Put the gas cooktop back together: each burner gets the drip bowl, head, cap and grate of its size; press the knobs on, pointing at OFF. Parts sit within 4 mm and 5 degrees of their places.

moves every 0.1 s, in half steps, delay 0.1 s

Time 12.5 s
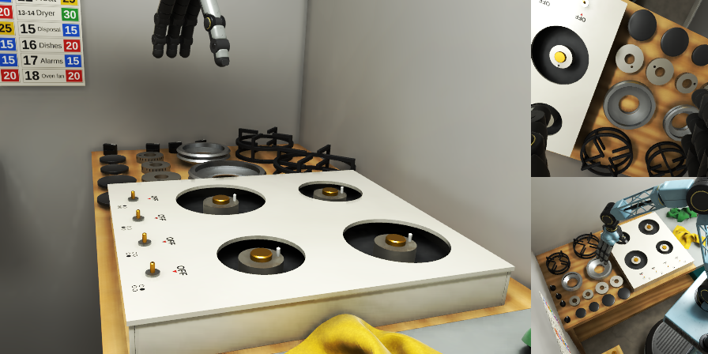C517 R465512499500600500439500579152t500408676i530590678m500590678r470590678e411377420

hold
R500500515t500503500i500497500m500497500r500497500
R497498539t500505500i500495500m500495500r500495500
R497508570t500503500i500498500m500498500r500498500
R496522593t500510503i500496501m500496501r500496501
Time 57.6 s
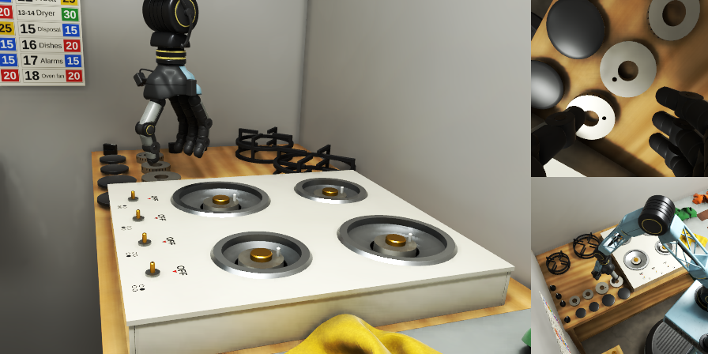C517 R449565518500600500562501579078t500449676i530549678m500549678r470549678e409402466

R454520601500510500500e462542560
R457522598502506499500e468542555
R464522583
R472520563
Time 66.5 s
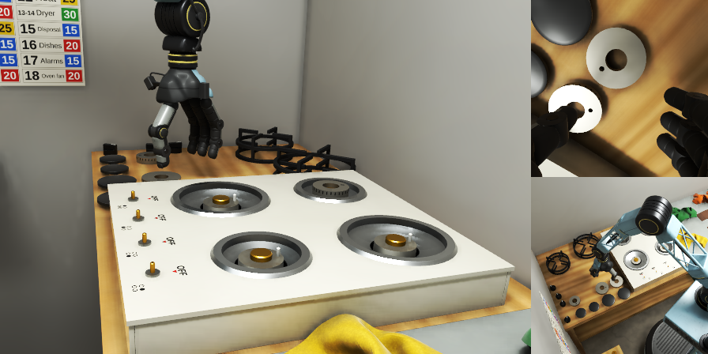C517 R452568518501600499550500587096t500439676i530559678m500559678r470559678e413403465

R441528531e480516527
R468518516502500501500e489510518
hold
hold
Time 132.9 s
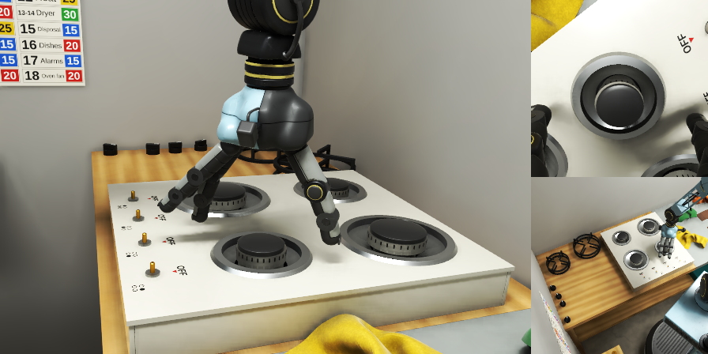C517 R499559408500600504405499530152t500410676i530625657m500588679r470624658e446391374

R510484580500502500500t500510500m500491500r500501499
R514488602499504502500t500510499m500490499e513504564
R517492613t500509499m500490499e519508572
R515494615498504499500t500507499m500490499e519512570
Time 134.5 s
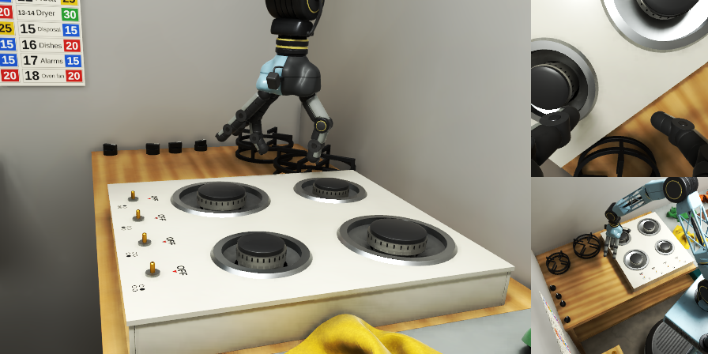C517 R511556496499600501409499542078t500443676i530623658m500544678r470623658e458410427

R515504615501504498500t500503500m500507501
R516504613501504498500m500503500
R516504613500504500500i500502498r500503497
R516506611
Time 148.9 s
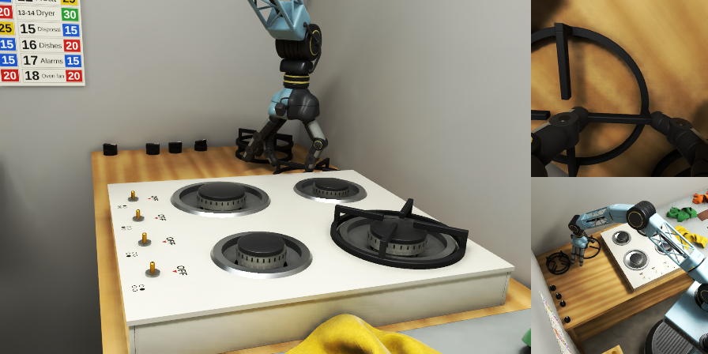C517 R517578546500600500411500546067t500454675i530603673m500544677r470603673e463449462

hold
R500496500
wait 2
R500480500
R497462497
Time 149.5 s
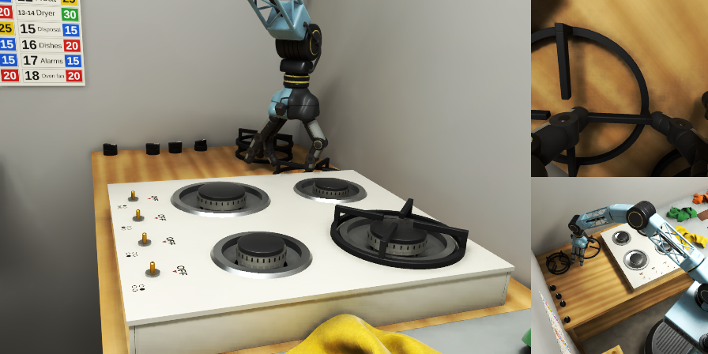C517 R517577546500600500411500546067t500454675i530600675m500544677r470600675e462449462

R482434489
R466414474
R451406455
R439414437
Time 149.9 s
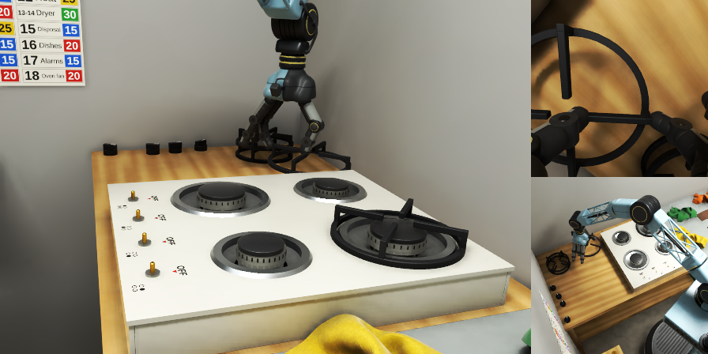C517 R512562541500600501411500546067t500454675i530600675m500544677r470600675e459433456

R435432421498498499500
R436444411
R436458403
R438466397
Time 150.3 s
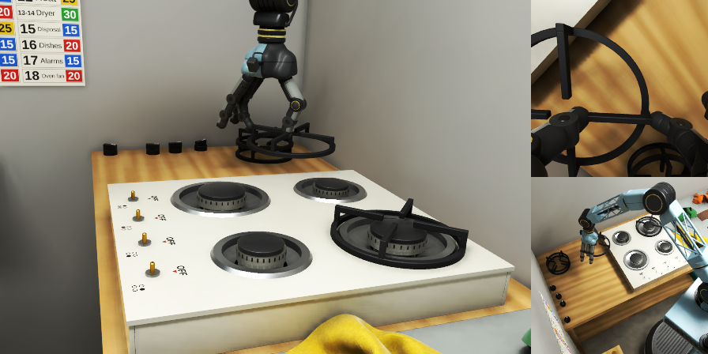C517 R499551524500600501411500545067t500454675i530600675m500544677r470600675e451412443

R437476394
R439482393
R442490392
R442494392
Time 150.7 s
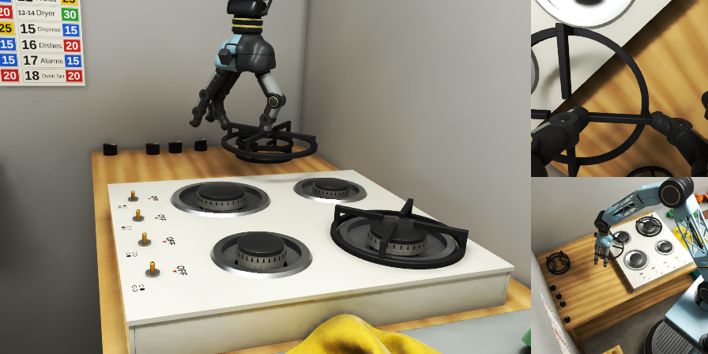C517 R487547502500600501411500545067t500454675i530600675m500544677r470600675e443398430

R444500392
R444506392
R444512392
R447518395
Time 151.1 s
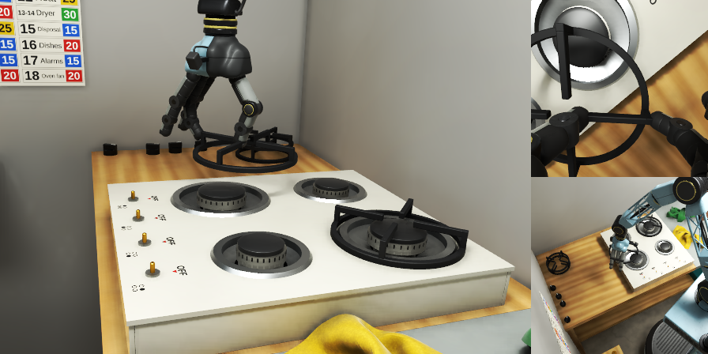C517 R475549480500600501411499545067t500454675i530600675m500544677r470600675e436389419

R455522410498498499500
R465522434
R479514465
R493504488
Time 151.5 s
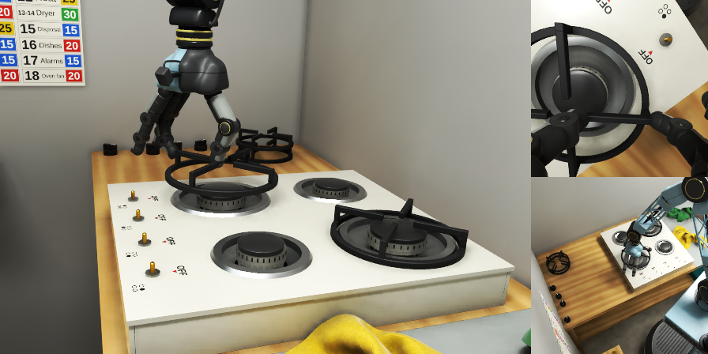C517 R468554466499600501410499544067t500454675i530600675m500544677r470600675e433386414

hold
hold
hold
R498496499497500497500
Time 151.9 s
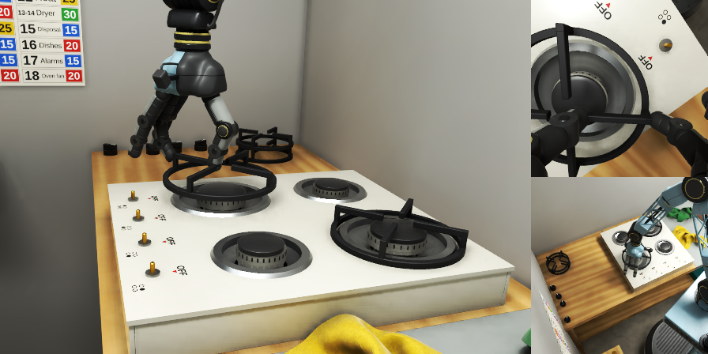C517 R468554466499600501410499544067t500454675i530600675m500544677r470600675e434386414

R499504502
R501518504495502494500
R503528505
R501528502
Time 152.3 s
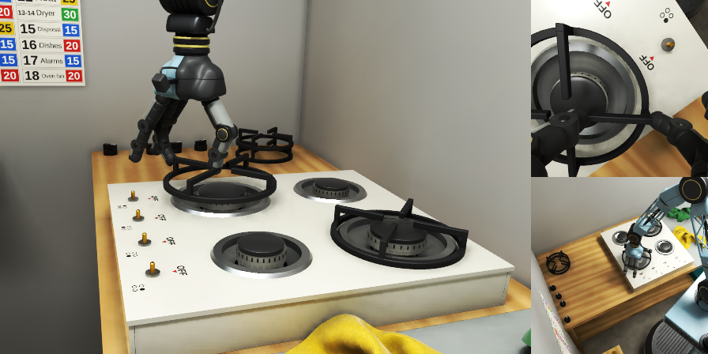C517 R468558466501600499411501545067t500454675i530600675m500544677r470600675e434388419

R502522501499500498500
R501518498
R500514500500500500500t500516498m500476496
Rt500499500m500499500
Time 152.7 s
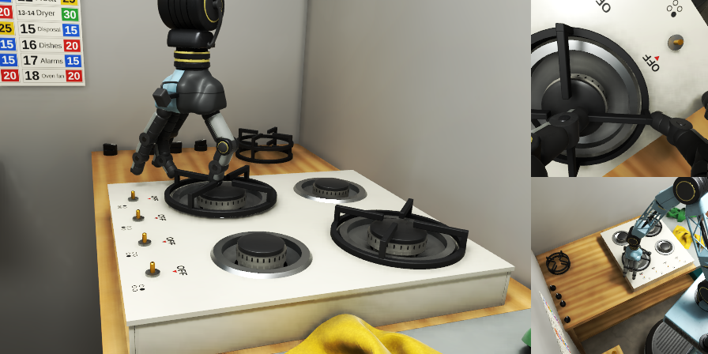C517 R468562467501600499411501545068t500454675i530600675m500545678r470600675e438391421

Rm500500501
Rm500500499
Rt500499500m500500499
hold
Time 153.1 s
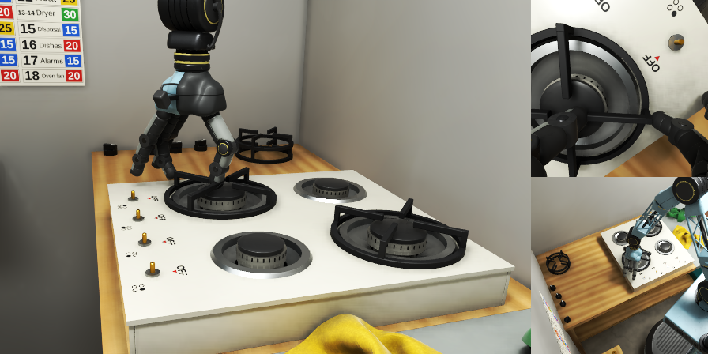C517 R468562466501600499411501545073t500451675i530600675m500547677r470600675e437390421

Rt500495500i500502499m500504500r500502499
Rt500491500i500513492m500508501r500513492
Rt500489500i500518488m500511501r500518488
Rt500490500i500517488m500509500r500517488
Rt500494500i500512491m500505500r500512491
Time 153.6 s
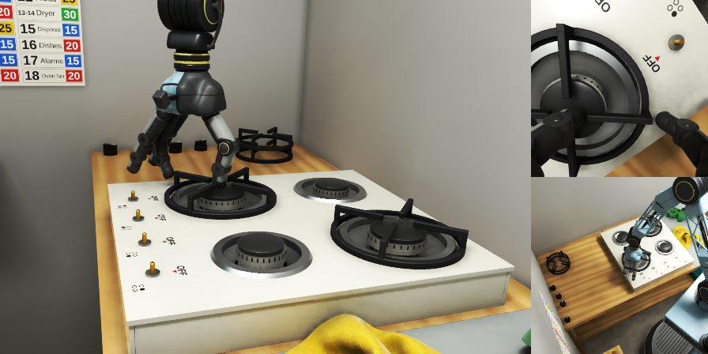C517 R468562466501600499411501545091t500443676i530613666m500556678r470614666e437390421

Ri500508493r500508494
Ri500505496
Rr500502498
R500494500i500505496
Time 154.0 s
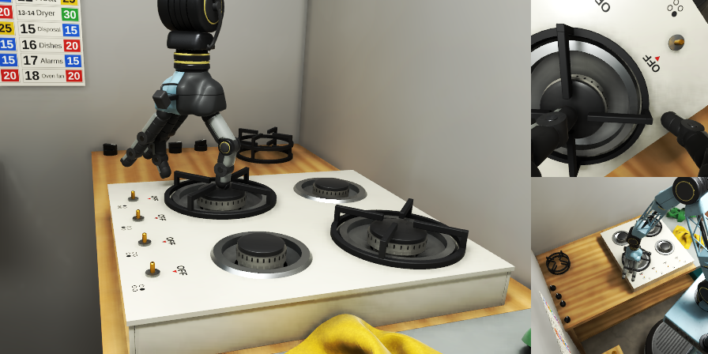C517 R468562466501600499411501545098t500439676i530622660m500559678r470622659e437390421

R500486500i500503497r500503497
R500474500
R500464500
R500468500r500504496
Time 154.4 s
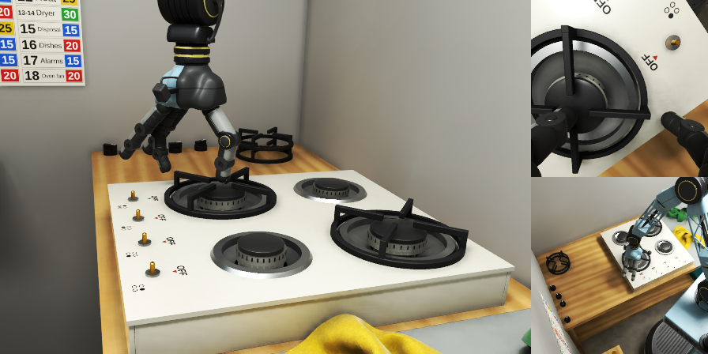C517 R468557466501600499411502545098t500439676i530625657m500559678r470622660e435388419

hold
R500496500
hold
Rr500503497
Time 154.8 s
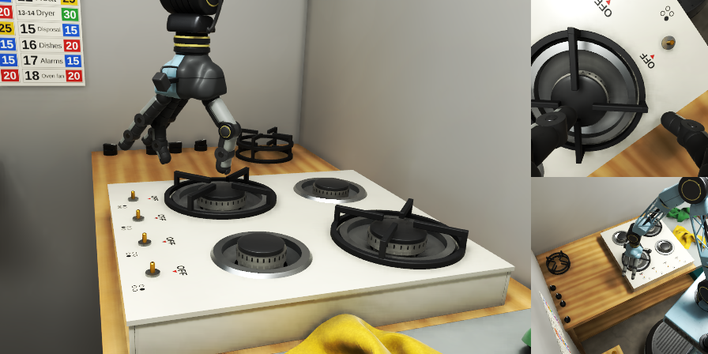C517 R468555467501600499411501545098t500439676i530625657m500559678r470622659e433387417

R503496511500504500500t500503500m500497500
R509488534500510500500t500507500m500493500r500503497
R515484563501518498500t500510500m500490500
R523486588501526498500t500510500m500489500
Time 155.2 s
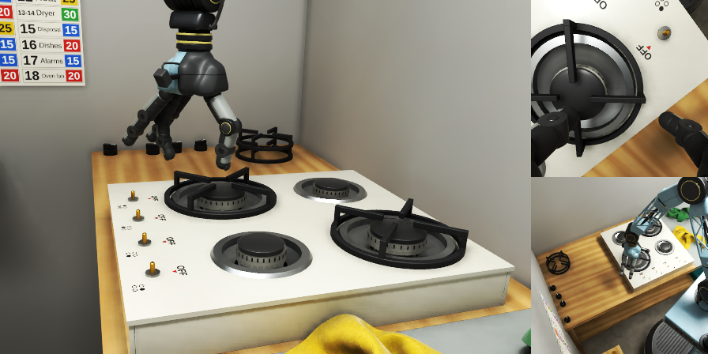C517 R470553473501600499414502551086t500444676i530625657m500553678r470621660e433387420

R527492603502536501500t500508500m500490500
R529496610502542501500t500504500m500495500
R529498610502546499500t500504500m500496500
R527500610502550499500t500501500m500499500e497534574
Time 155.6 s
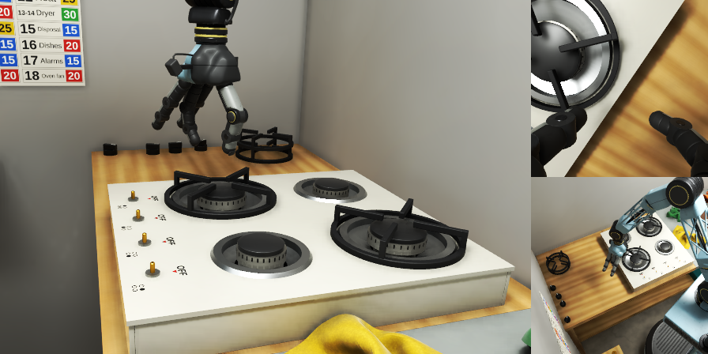C517 R475552494501600499432501573071t500451676i530625657m500545678r470621660e435393433

R529502608504552499500t500507499i500497503m500488498r500502498
R529502608504554499500t500501500i500500501m500499500r500504497
R530502606504556499500t500503500m500497500
R527504608504556499500t500501501i500501499m500505501
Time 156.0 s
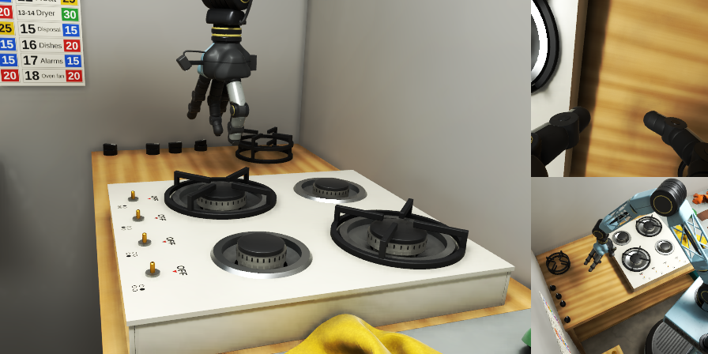C517 R481553517501600500465500594063t500454675i530624658m500540678r470623659e435402447

R527504608504554499500m500503500
R529506608504554499500
R529506608504552499500
R529508608502550501500
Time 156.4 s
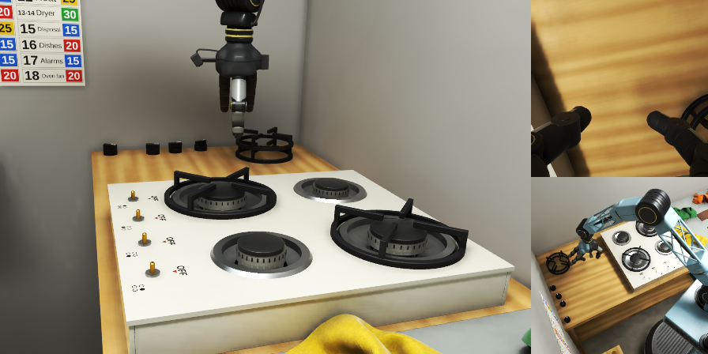C517 R486554539501600502503498600064t500455676i530623658m500543678r470625657e434413462

R530508606502546501500
R530510606504542499500
R528512606504534499500
R528514606504526499500
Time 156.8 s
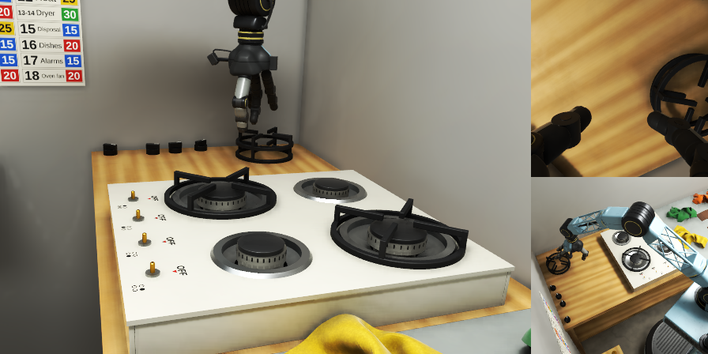C517 R492556561501600502533497594064t500455676i530623658m500543678r470625657e434429476

R526518597502518499500
R521518579
R515514550
R508506523
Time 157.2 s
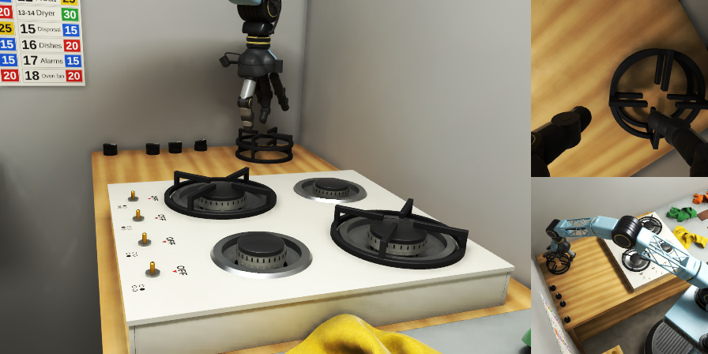C517 R496559578501600503541497591064t500455676i530623658m500543678r470625657e436448485

hold
hold
R501500498502500501500
R502510501
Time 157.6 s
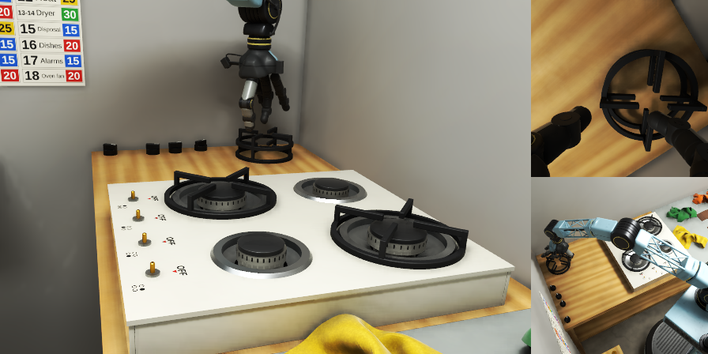C517 R496559578502600503540496591064t500455676i530623658m500543678r470625657e436448486

R502528501
R502542501
R502544501
R501532498t500504500m500497500
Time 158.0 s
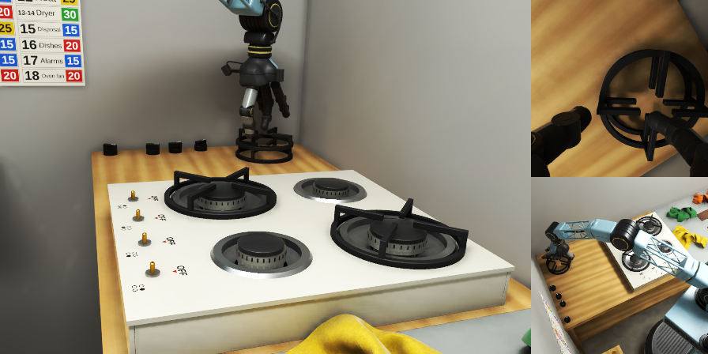C517 R497567579501600504540496591064t500455676i530623658m500543678r470625657e437452487

R500518500t500507500m500493500
R500506500t500510500m500490500
Rt500507500m500489500
Rt500508498i500500499m500490498r500498502
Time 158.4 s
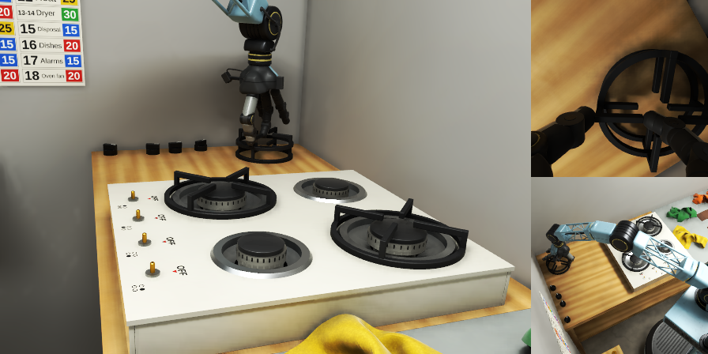C517 R497569579501600504540496591053t500461677i530623658m500537678r470625657e437454487

Rt500518495i500497502m500473492r500494505
Rt500528490i500494505m500459483r500493506
Rt500528490i500494505m500458483r500492506
Rt500530490i500495504m500456482r500492506
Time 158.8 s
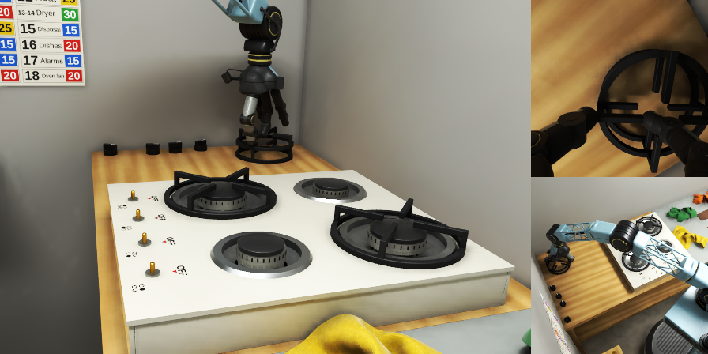C517 R497569579501600504540496591050t500463676i530614666m500536678r470618663e437454487

Ri500496503r500492506
Ri500496503r500492505
Rr500492505
Ri500498502r500492505
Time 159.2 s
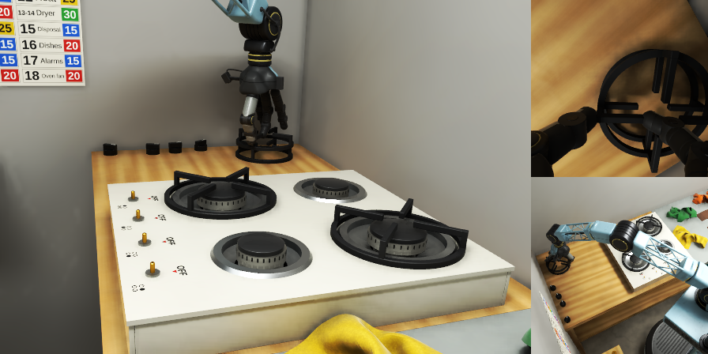C517 R497569579501600504540496591049t500463676i530610669m500536678r470607670e437454487

R501492498r500492505
R501478498
R503460482i500497502r500496502
R510442459
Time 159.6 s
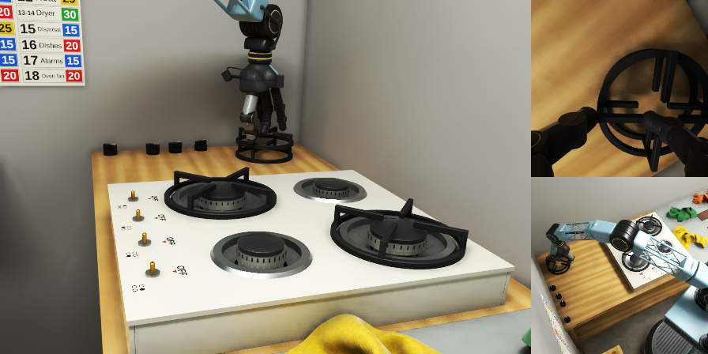C517 R497566578501600503540496591049t500463676i530607670m500536678r470600675e437451486

R518438430
R524446409r500498500
R525462397500502500500
R525472393r500497501
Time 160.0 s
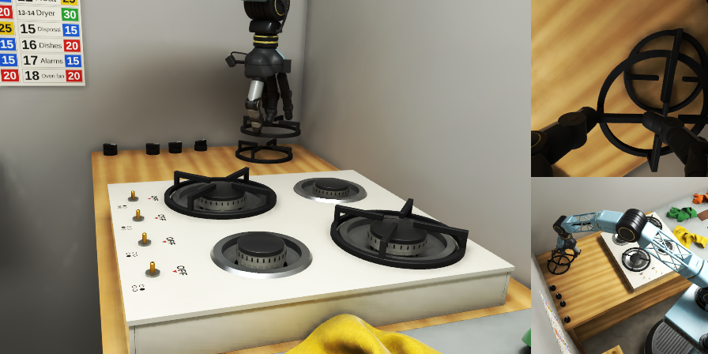C517 R501556561502600504541496591049t500463676i530605672m500536678r470597675e438433476

R525478391500502500500
R528480389
R528484389500502500500
R525486391
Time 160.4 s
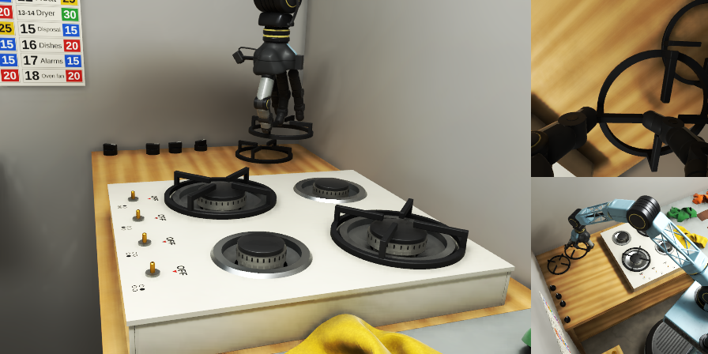C517 R507552539502600504542496591049t500463676i530605672m500536678r470595676e441420463

R525490391500502500500
R525492391
R528494389500502500500
R528494389e509464448
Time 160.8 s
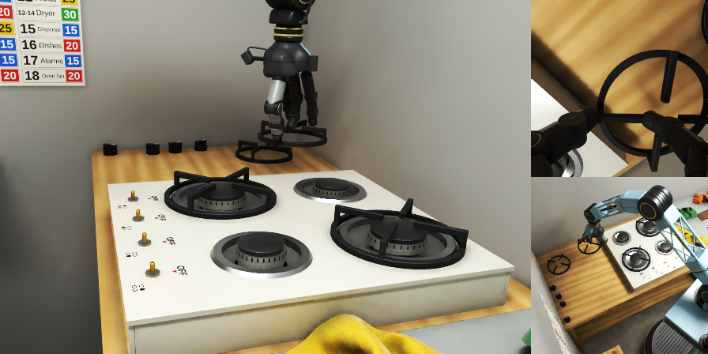C517 R512551516502600504543496590049t500463676i530605672m500536678r470595676e443411451

R528496389500502500500
R525498391
R526498389500502500500
R526500389
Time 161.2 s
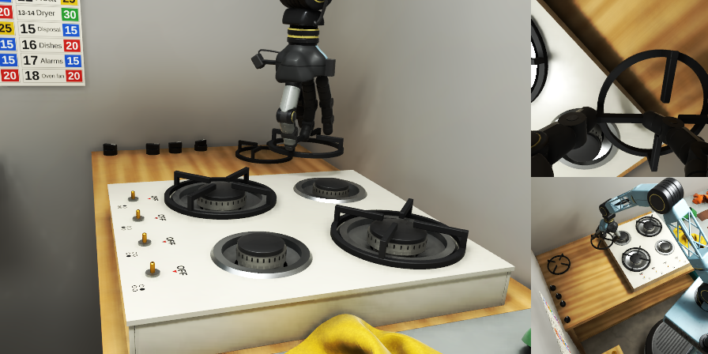C517 R518551494501600504544496590049t500463676i530605672m500536678r470595676e446405440

R527502391
R527504391
R524506401
R520506416
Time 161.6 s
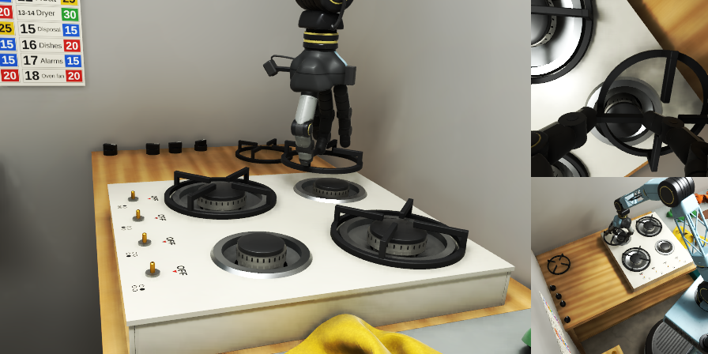C517 R524552472501600504544496590049t500463676i530605672m500536678r470595676e449402429

R512504445
hold
R501498496
hold
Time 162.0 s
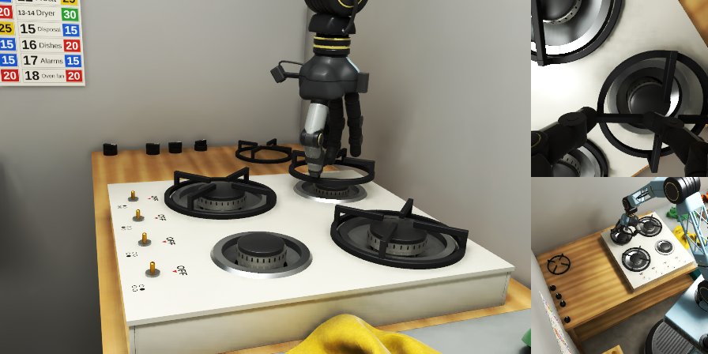C517 R525553465501600503544496590049t500463676i530605672m500536678r470595676e451402426

R500498500501502498500
hold
R498496501502500499500
hold
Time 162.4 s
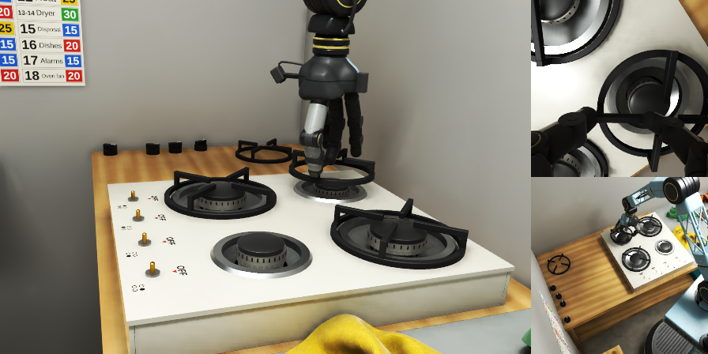C517 R525553465502600503544496589049t500463676i530605672m500536678r470595676e450402426

hold
R501512498504500499500
R501526496507500498500
R502534494
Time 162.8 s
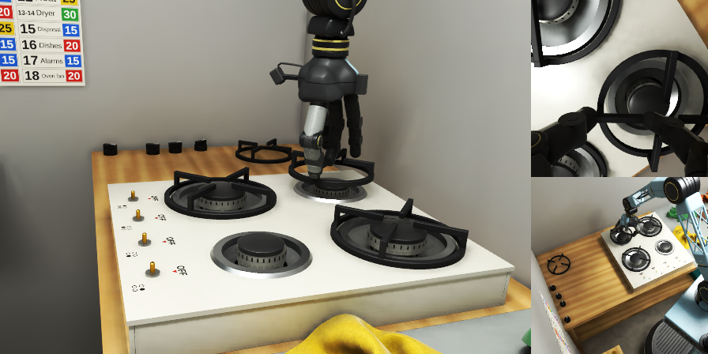C517 R525556464502600506544494589049t500463676i530605672m500536678r470595676e452403425

R501528498
R498522501
R500518500t500522494m500465488
Rt500508498m500488497
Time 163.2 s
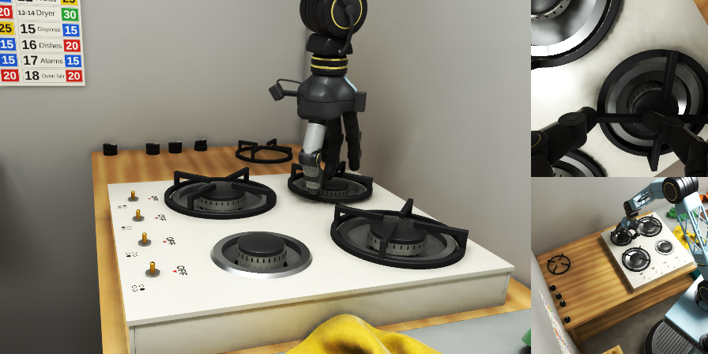C517 R525562464502600506544493589050t500463676i530605672m500536678r470595676e455405425

R500500500t500499500m500500501
Rm500500499
R500498500500500500500t500499500m500500499
Rm500500499
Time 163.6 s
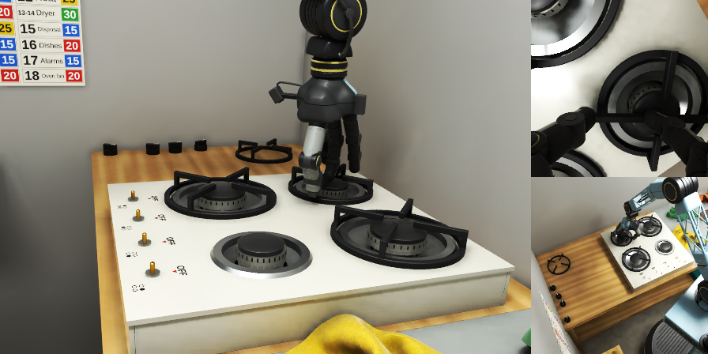C517 R525562464503600506544493589054t500461676i530605672m500539678r470595676e455406425

R500500500t500497500m500502500
Rt500493500i500506496m500506500r500510495
Rt500489500i500510493m500509500r500517491
Rt500488500i500510493m500510500r500517490
Rt500492500i500510492r500516489
